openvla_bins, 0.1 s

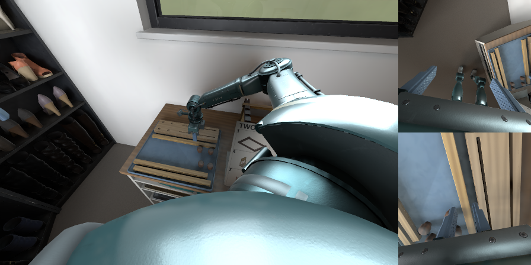R -17 21 716, 0 68 73, 22 -71 66, 31. L -458 -10 249, 0 68 73, 74 -49 46, 110. Base. Head -42 47. Camera 611, 0 -68 -73

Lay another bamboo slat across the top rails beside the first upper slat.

112 128 133 128 128 128 72 128 128 128 128 128 128 255 128 128 128 128 128
